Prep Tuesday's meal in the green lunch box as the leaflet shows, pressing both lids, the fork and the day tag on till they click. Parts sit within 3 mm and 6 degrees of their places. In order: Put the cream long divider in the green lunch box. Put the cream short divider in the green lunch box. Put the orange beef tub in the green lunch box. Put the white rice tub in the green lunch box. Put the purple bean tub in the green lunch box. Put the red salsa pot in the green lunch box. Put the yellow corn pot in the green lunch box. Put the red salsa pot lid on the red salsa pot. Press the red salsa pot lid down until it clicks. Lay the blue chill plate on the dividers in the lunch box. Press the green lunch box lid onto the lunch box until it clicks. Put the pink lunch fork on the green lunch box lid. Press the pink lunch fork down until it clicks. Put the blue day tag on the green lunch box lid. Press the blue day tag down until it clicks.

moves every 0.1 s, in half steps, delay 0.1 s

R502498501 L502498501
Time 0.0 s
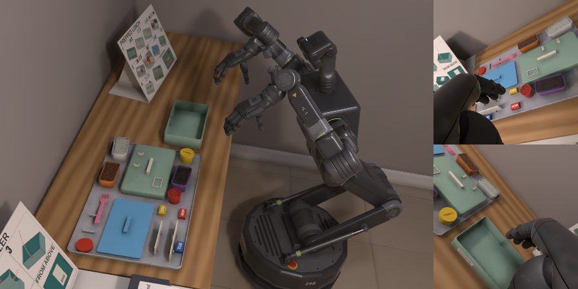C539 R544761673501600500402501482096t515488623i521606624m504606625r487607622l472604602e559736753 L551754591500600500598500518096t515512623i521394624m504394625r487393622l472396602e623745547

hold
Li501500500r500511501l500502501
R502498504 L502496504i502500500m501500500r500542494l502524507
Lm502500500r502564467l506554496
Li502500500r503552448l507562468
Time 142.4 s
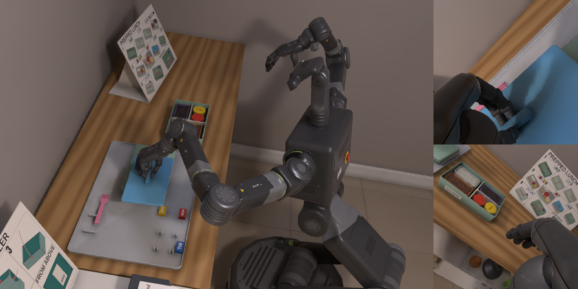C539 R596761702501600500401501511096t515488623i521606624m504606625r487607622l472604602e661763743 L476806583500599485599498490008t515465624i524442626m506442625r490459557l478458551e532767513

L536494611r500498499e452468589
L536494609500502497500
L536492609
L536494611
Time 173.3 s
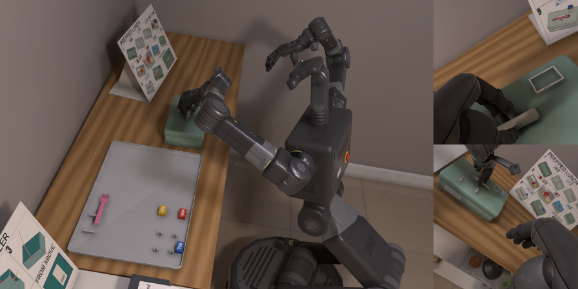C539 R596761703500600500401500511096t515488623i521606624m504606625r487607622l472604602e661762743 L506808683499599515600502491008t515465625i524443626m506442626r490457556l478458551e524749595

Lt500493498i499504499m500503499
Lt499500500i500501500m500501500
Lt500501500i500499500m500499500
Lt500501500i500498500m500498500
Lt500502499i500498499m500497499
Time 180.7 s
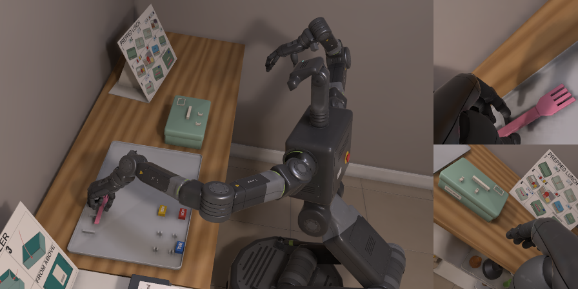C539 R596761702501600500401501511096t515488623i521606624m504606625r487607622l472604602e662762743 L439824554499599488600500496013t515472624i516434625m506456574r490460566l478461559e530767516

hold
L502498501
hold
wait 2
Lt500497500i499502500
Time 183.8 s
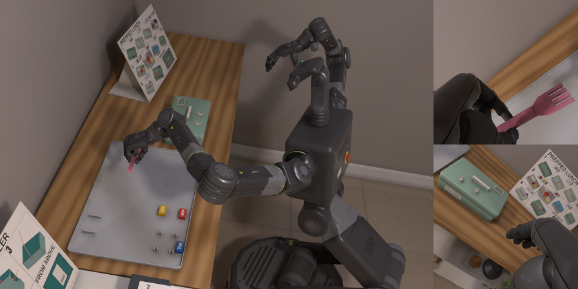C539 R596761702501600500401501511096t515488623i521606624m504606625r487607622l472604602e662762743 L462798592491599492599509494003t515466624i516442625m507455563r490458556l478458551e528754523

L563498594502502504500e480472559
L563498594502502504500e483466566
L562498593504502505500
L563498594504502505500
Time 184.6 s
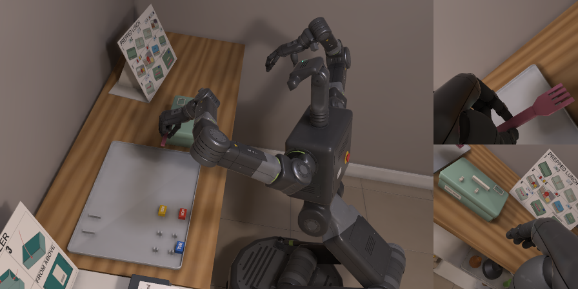C539 R596761703501600500401501511096t515488623i521606624m504606625r487607622l472604602e662762743 L488798631483598497598517492003t515466624i516442625m507455563r490458556l478458551e521744552

L562500593503504507500e504486601
L560498592503502507500e513482600
L561498590505502506500e517490600
L563500591505502506500e520498600
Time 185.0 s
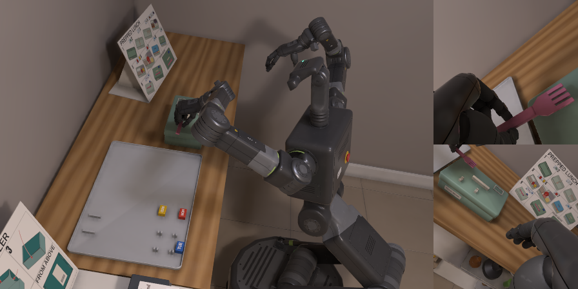C539 R596761703501600500401500511096t515488623i521606624m504606625r487607622l472604602e662762743 L500799651479598499597521490003t515466624i516442625m507455563r490458556l478458551e522741572

L563502591504502505500e528502606
L560500592504502505500e533504602
L557502585504502505500e536506591
L542514559
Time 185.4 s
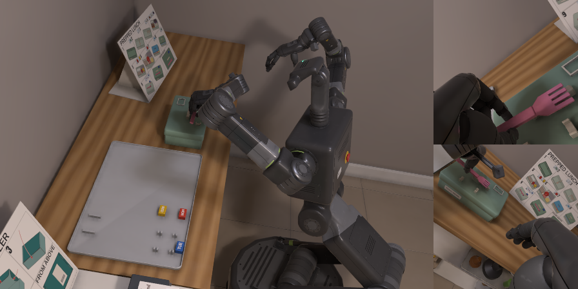C539 R596761703501600500401501511096t515488623i521606624m504606625r487607622l472604602e662762743 L513799671475597501596525490003t515466624i516442625m507455563r490458556l478458551e528741593

L524526532503502502500
L507520510
hold
L501498496500500500500
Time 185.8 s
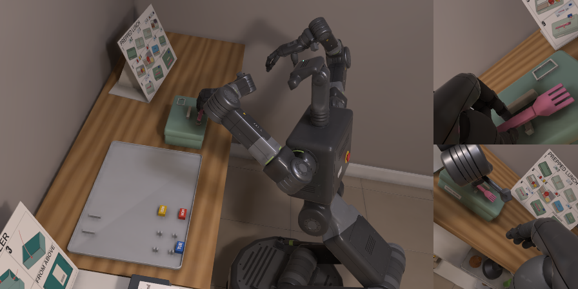C539 R596761703501600500401501511096t515488623i521606624m504606625r487607622l472604602e661762743 L519803680473596503596527489003t515466624i516442625m507455563r490458556l478458551e531743603

L502496497
hold
L498502496501498498500
L493512495505496493500
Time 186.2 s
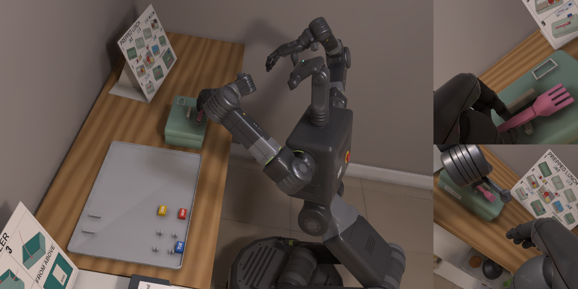C539 R596761703500600500401500511096t515488623i521606624m504606625r487607622l472604602e662762743 L519803680473596503596527489003t515466624i516442625m507455563r490458556l478458551e531743603

L492518494506496492500
L496516495
L501510496
hold
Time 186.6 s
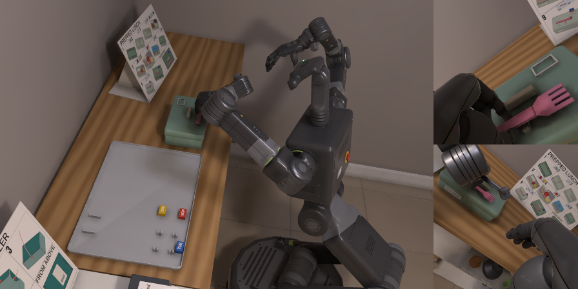C539 R596761703501600500401501511096t515488623i521606624m504606625r487607622l472604602e662762743 L518807679477597505597524492003t515466624i516442625m507455563r490458556l478458551e529746602

L504500498
L504498498
L505498496
L504498498501500496500
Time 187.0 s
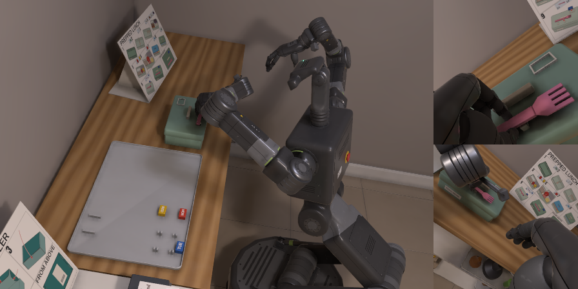C539 R596761703500600500401500511096t515488623i521606624m504606625r487607622l472604602e662762743 L518807679477597505597524492003t515466624i516442625m507455563r490458556l478458551e529746602

L502498497499500487500
L498498499497500476500
L494498498498500469500
L492500497497500466500e486512488
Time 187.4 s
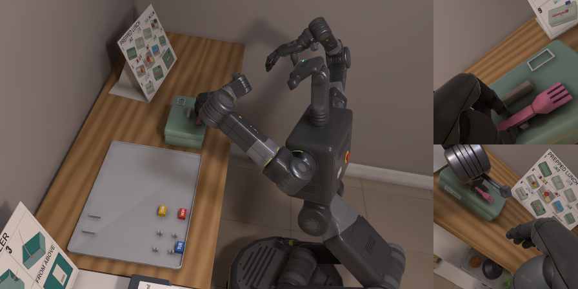C539 R596761703501600500401500511096t515488623i521606624m504606625r487607622l472604602e662762743 L518808679485599504599515492002t515464623i516440625m507455563r490458556l478458551e528747601

L494500498498500472500
L495500497
hold
L500500497
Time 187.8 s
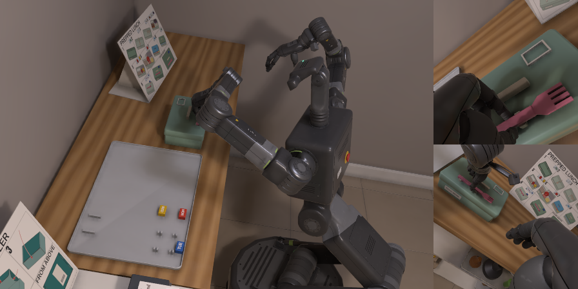C539 R596761703500600500401500511096t515488623i521606624m504606625r487607622l472604602e662762743 L518808679504600503600496492002t515465624i516441625m507455563r490458556l478458551e525749598

hold
hold
hold
hold
hold
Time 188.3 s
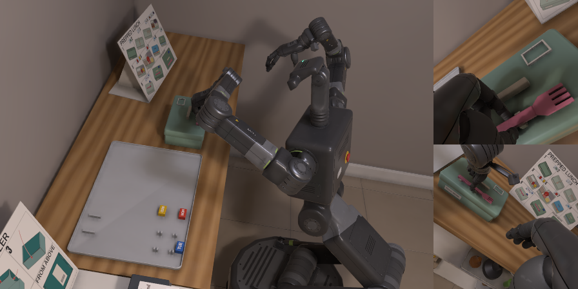C539 R596761703500600500401500511096t515488623i521606624m504606625r487607622l472604602e661762743 L518808679504600503600497492003t515465624i516441625m507455563r490458556l478458551e525750598

L499500494
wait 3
Lt501495499i501505499
Lt500499500i500500501
Lt500501500i500499500
Lt500501500i500498500
Lt500502499i500498499
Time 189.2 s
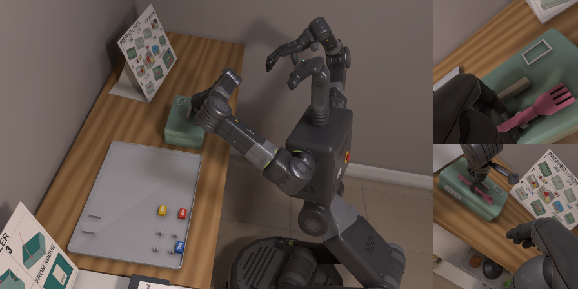C539 R596761703501600500401500511096t515488623i521606624m504606625r487607622l472604602e661762743 L517809679504600503600497492005t516467624i516440626m507455563r490458556l478458551e525750598

Lt500502500i500497500
Lt500502500i499496500
hold
L501494498i499497500
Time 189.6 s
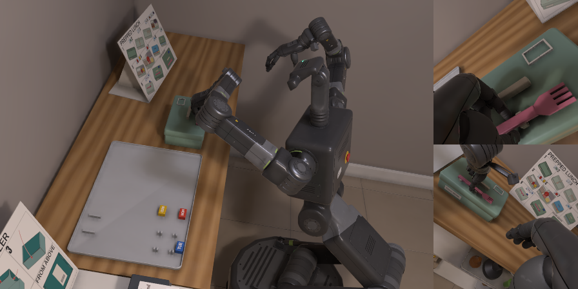C539 R596761703500600500401500511096t515488623i521606624m504606625r487607622l472604602e661762743 L517809679504600503600497492008t516469624i516438625m507455563r490458556l478458551e525750598

L501488498
L501478498m500500502r500501502l500501501
L502472497t500501500m500502504r500500504l500502503
L499470494500500503500m500502508r500501503l501502506
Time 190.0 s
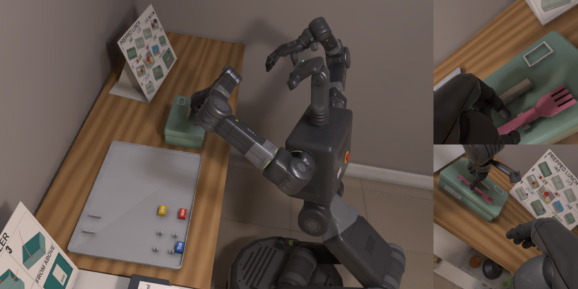C539 R596761703501600500401500511096t515488623i521606624m504606625r487607622l472604602e661762743 L517806679504600503600496492010t516470624i515435625m507455564r490459557l478459552e525749598

L493470493500500507500t499501500m500501504r500501506l500501504
L488476489498500516500m500500502l500500502
L486488488498500523500m500500502r500501505l500500502
L488496486497500525500t500501500r500500502
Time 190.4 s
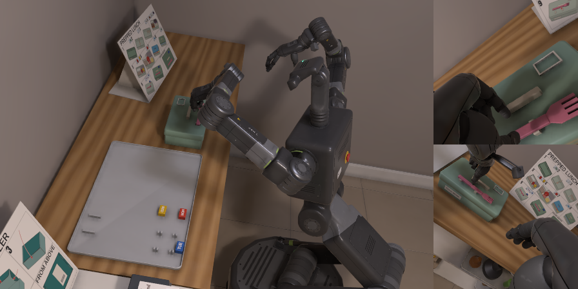C539 R596761703500600500401500511096t515488623i521606624m504606625r487607622l472604602e661762743 L515801678496600502600504492010t515471624i515435625m507457569r490460563l478460556e526746597

L491500489498500520500r500500502
L494500491500500514500m499500502l501500501
Lm499500502l501500501
L500498497500500503500m500500502
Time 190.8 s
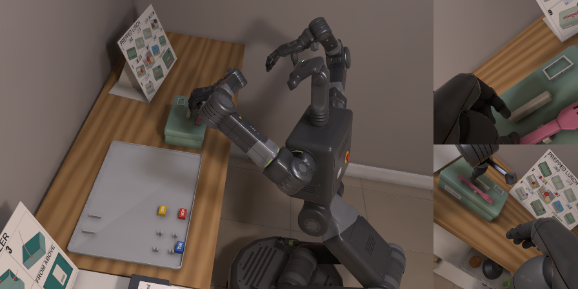C539 R596761703500600500401500511096t515488623i521606624m504606625r487607622l472604602e661762743 L513801676483599501598517492011t515471624i515435625m506457572r490460566l478460558e527744597

Lm500500502l500501501
Lm500499502
hold
L500510497
L498522499l501500500e499506504
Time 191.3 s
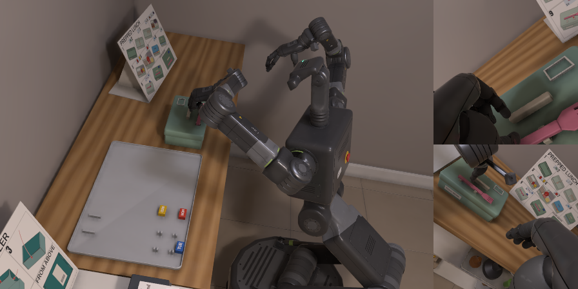C539 R596761703500600500401500511096t515488623i521606624m504606625r487607622l472604602e661762743 L513801676482598501598518492011t515471624i515435625m506456574r490460566l478461559e527744597

L498528499
L501524498
L502524497
Lt501502501
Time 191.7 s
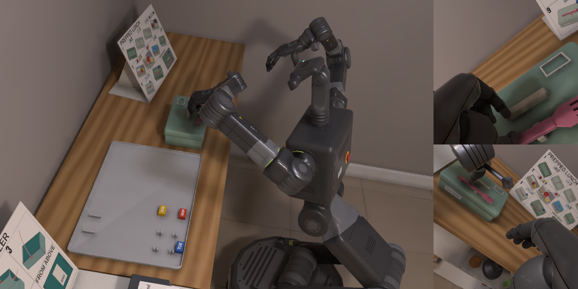C539 R596761702500600500401500511096t515488623i521606624m504606625r487607622l472604602e661762743 L513805676482598502598518492009t514469623i515435625m506456574r490460566l479461559e527745598

L495510497
L494496498t501505502
L495480497500498500500t501505502
L500470497t501504502
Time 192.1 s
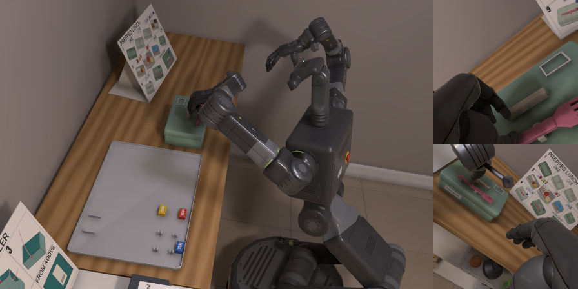C539 R596761703501600500401501511096t515488623i521606624m504606625r487607622l472604602e661763743 L513805676483599501598517492011t515471624i515435625m506456574r490460566l479461559e527746598

L502472497t500501500
Lt500499499
Lt500498499
hold
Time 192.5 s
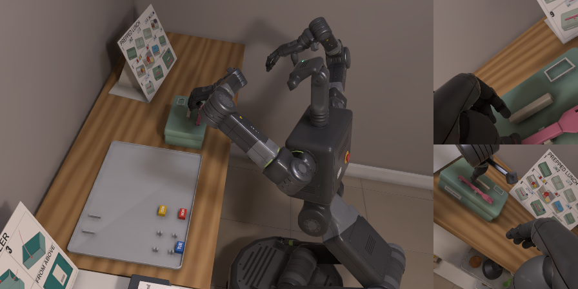C539 R596761703500600500401500511096t515488623i521606624m504606625r487607622l472604602e661762743 L513801676483598501598517492012t515473624i515435625m506456574r490460566l479461559e528744597

L500498497
L500490486500504500500t500506500i500493500
L500478466498510499500t500512500i500487500
L498468440496518499500t500513500i500486500e487474432
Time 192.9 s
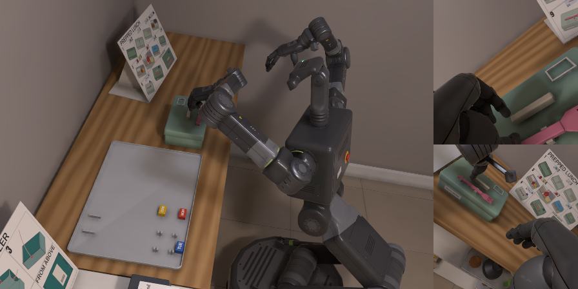C539 R596761703501600500401500511096t515488623i521606624m504606625r487607622l472604602e661762743 L513800675483598501598517490016t515475624i515432625m506456574r490460566l479461559e527744596

L496464412494524501500e483472400
L498466393493530500500e482480377
L496468384493532500500e485492362
L495468386493534500500e495502359
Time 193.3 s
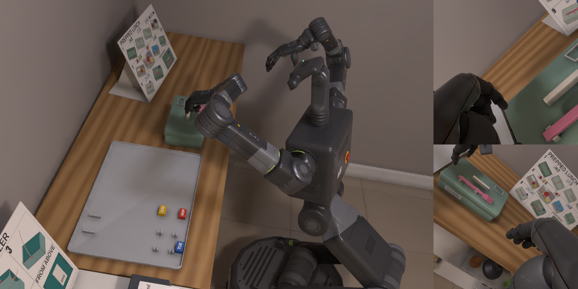C539 R596761703500600500401500511096t515488623i521606624m504606625r487607622l472604602e662762743 L512793657483599500594517472032t515485624i515420625m506456574r490460566l479461559e524739576

L497470387491534499500e505510359
L497472387491532499500e515520358
L496472384492532501500e524532355
L497478383492534501500e533546359
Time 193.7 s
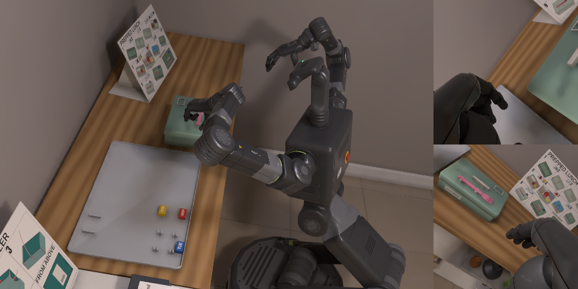C539 R596761703500600500401500511096t515488623i521606624m504606625r487607622l472604602e662763743 L511787633482598499585515449033t515486624i515420625m506456574r490460566l479461559e524740546

L496478384492534501500e543554366
L496484384493534500500e554564376
L496486384493534500500
L496490384492534501500
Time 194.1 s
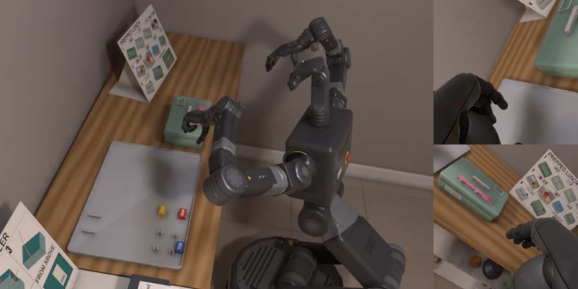C539 R596761702501600500401500511096t515488623i521606624m504606625r487607622l472604602e662763743 L510784609481598499570513430033t515486624i515420625m506456574r490460566l479461559e533752518

L496492382490534503500
L497498383490534503500
L497504383492534501500
L496510384493534503500
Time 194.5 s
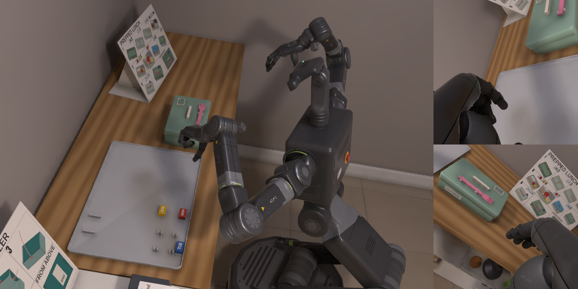C539 R596761702500600500401500511096t515488623i521606624m504606625r487607622l472604602e662763743 L509783585479598498550510414033t515486624i515420625m506456574r490460566l479461559e547769498

L497518387492534504500
L497524387491534506500
L497530387492532504500e558562480
L497534390494532505500
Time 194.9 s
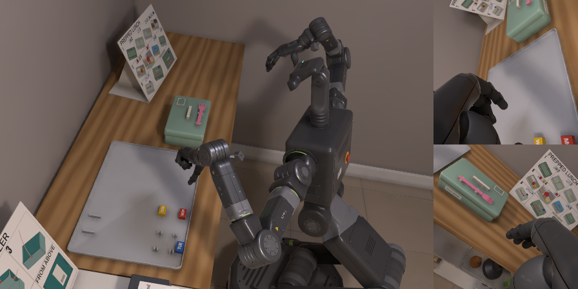C539 R596761702500600500401500511096t515488623i521606624m504606625r487607622l472604602e662763743 L508787561475597499528507404033t515486624i515420625m506456574r490460566l479461559e562784489

L496536392494534505500
L496536392492532504500
L495536389492532504500e528532498
L497544397494530505500e528526498
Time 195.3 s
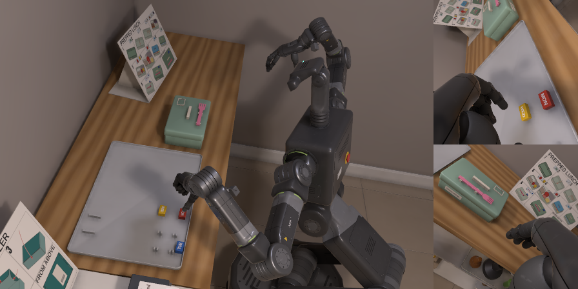C539 R596761702500600500401500511096t515488623i521606624m504606625r487607622l472604602e662763743 L507795538472596502506504400033t515486624i515420625m506456574r490460566l479461559e572794487

L497554414494526505500e530514496
L498564440493518503500e533506494
L498568469496510502500e530508496
L500568490e527518500
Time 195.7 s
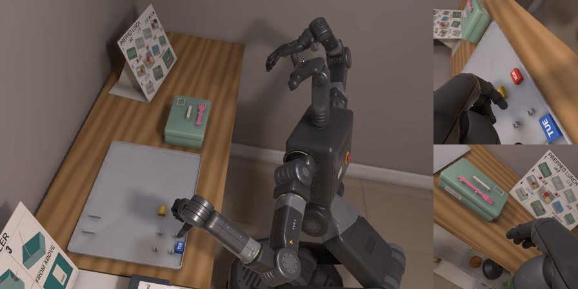C539 R596761702500600500401500511096t515488623i521606624m504606625r487607622l472604602e662762743 L507807522470595504489501401033t515486624i515420625m506456574r490460566l479461559e579798486

L500560500
L499542502
hold
L500502503
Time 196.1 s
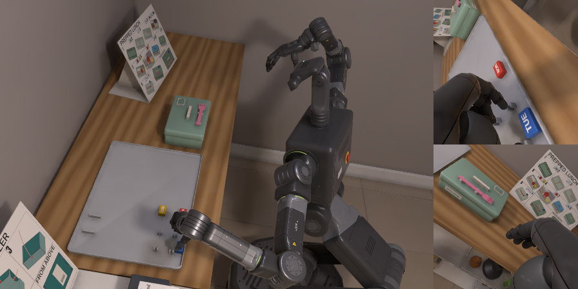C539 R596761702500600500401500511096t515488623i521606624m504606625r487607622l472604602e662762743 L506818522469595504489500401033t515486624i515420625m506456574r490460566l479461559e584801486

hold
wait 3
L500498503
L499498504
hold
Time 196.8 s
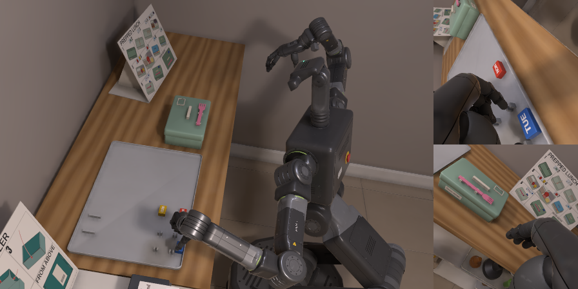C539 R596761702500600500401500511096t515488623i521606624m504606625r487607622l472604602e662762743 L507818522469595504489500401033t515486624i515420625m506456574r490460566l479461559e584801486

hold
hold
L504516501500504500500
L509532501500506500500
L507538500
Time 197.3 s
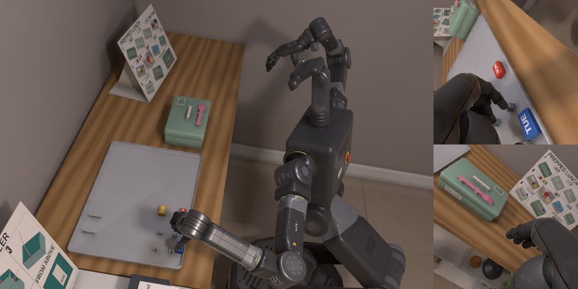C539 R596761702500600500401500511096t515488623i521606624m504606625r487607622l472604602e662762743 L507819522469595504488500401033t515486624i515420625m506456574r490460566l479461559e584801486

L503534502500502500500
L502520501
hold
hold
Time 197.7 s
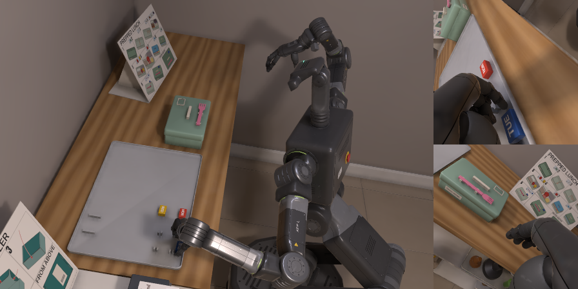C539 R596761702500600500401500511096t515488623i521606624m504606625r487607622l472604602e662762743 L508826523470595505485500401033t515486624i515420625m506456574r490460566l479461559e587802486

L499498502
hold
Lt500494500i500505500
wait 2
Lt500496500i500504500
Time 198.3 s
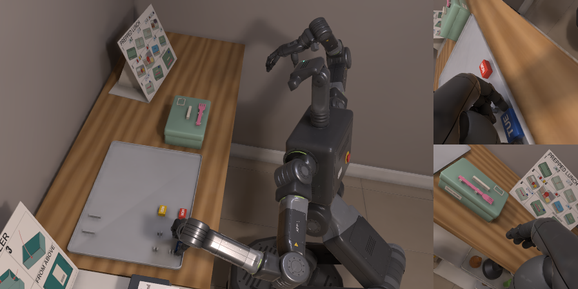C539 R596761702500600500401500511096t515488623i521606624m504606625r487607622l472604602e662762743 L508826523470595505485500401026t516481624i515424625m506456574r490460566l479461559e587802486

Lt500496500i500504500
hold
Lt500499500i500501500
Lt500495499i500505499m500500498r500500499l500500499
Lt500491498i501510498m500500497r500500497l500500497
Lt500489498i501511498m500500497l501500497
L500484500t500489498i501511498m500500497r500500497l501499497
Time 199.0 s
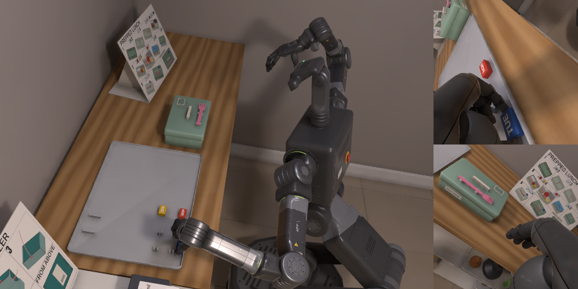C539 R596761702500600500401500511096t515488623i521606624m504606625r487607622l472604602e662762743 L508826523470595505485500401021t515478624i515427625m506456572r490460564l479461558e587802486

L500460500m500500497r500500497l501499497e487498501
L499432502t501489498m500500497e478490499
L499408502m500500497r500500497l500500498e467478498
L500400514m500500497r500499497l500500498e461474499
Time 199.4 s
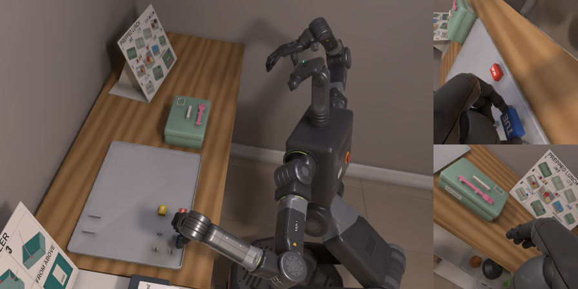C539 R596761702500600500401500511096t515488623i521606624m504606625r487607622l472604602e662763743 L507817522469595505485500401021t515478624i515427625m506456569r490460561l479460554e584801486

L500404534
L498426562499500502500m500500497r500499497l500499498
L495462590498500503500
L495488607497500505500
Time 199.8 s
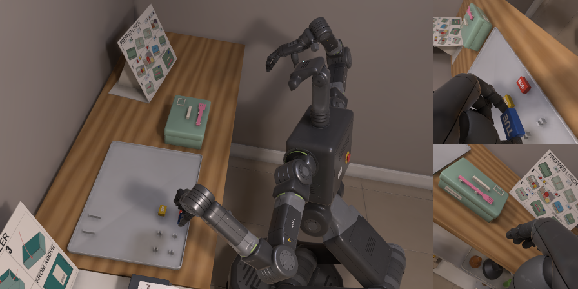C539 R596761702500600500401500511096t515488623i521606624m504606625r487607622l472604602e662762743 L507799531469595504485500401021t515478624i515427625m506456565r490459558l478460552e576795486

L495498614m500499498r500499499l500499499
L496498613499498504500e459474510
L496498613499498504500e452470512
L496496613500500507500r499498499
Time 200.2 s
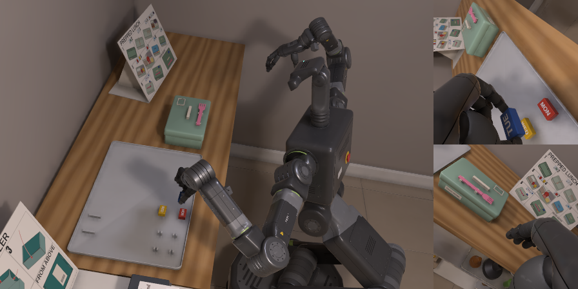C539 R596761702500600500401500511096t515488623i521606624m504606625r487607622l472604602e662762743 L506799554466594502486497401022t515478624i515427625m506455563r490458556l478458551e569789487

L495498614
L495498614499500504500
L495498614498498506500
L495498611
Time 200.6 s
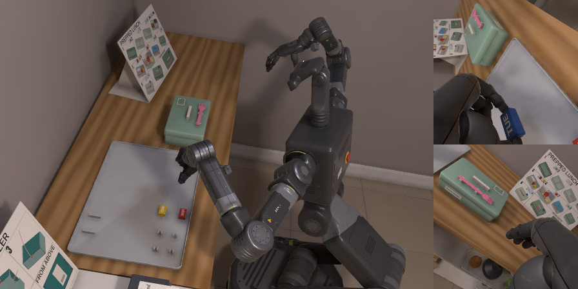C539 R596761702500600500401500511096t515488623i521606624m504606625r487607622l472604602e662762743 L505798577463593500487495401022t515478624i515427625m506455563r489457556l478458551e556779492

L496498613501500506500
L495498614500500507500e429438565
L495498611
L495496611498500506500
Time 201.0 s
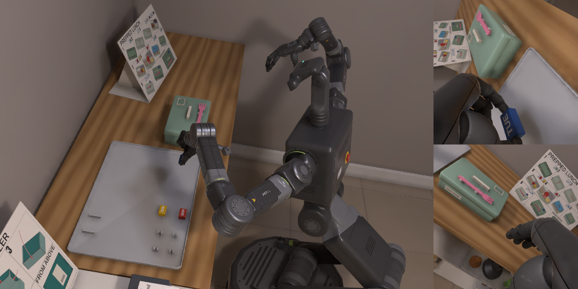C539 R596761702501600500401501511096t515488623i521606624m504606625r487607622l472604602e662763743 L504798601460592499487493401022t515478624i515427625m506455563r489457556l478458551e541767504

L495498611499500504500
L495496611501500506500
L495498611500500507500e453454601
L495498611e461454607
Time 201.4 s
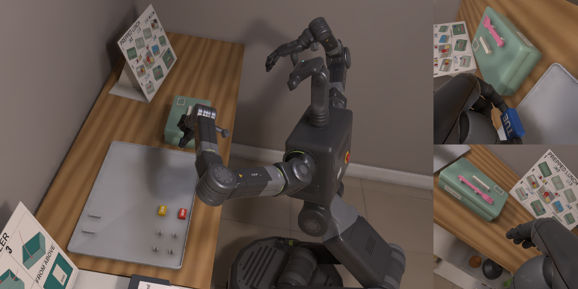C539 R596761703501600500401501511096t515488623i521606624m504606625r487607622l472604602e662763743 L503798624458591498488492401022t515478624i515427625m506455563r489457556l478458551e528757522

L495498611498498506500
L495496611
L496498610500500507500
L494498609500500507500e488484614
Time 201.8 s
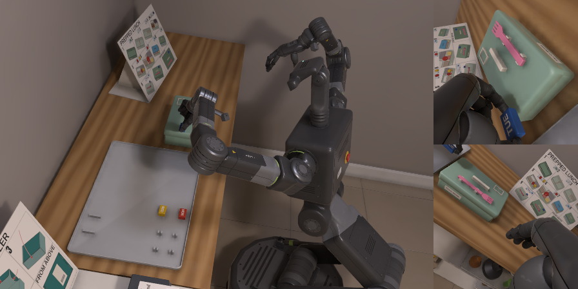C539 R596761703501600500401500511096t515488623i521606624m504606625r487607622l472604602e662762743 L502798647455589495489489401022t515478624i515427625m506455563r489457556l478458551e521749545

L495498611500500507500e496486617
L493496610e502492614
L495498611499500504500
L493500610498500506500
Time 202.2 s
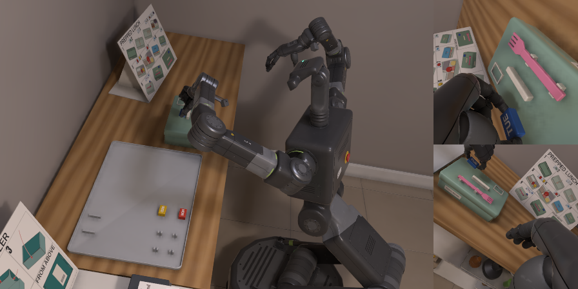C539 R596761703501600500401500511096t515488623i521606624m504606625r487607622l472604602e662762743 L501798671452588494489488401022t515478624i515427625m506455563r489457556l478458551e519746569

L494498609500498507500
L494496606500498507500
L494496606500500507500e538522613
L495506587
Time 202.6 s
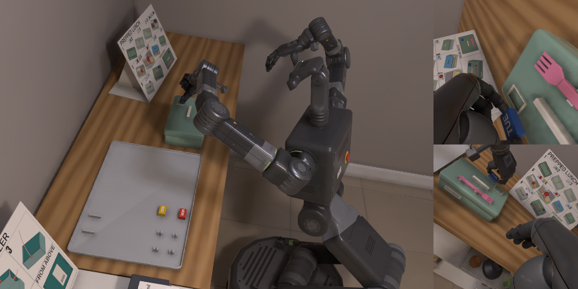C539 R596761703501600500401500511096t515488623i521606624m504606625r487607622l472604602e661762743 L500798694449586492491486401022t515478624i515427625m506455563r489457556l478458551e523749593

L496520554499500504500e520536561
L495524524e506534529
L495512507e501522513
Le502504501
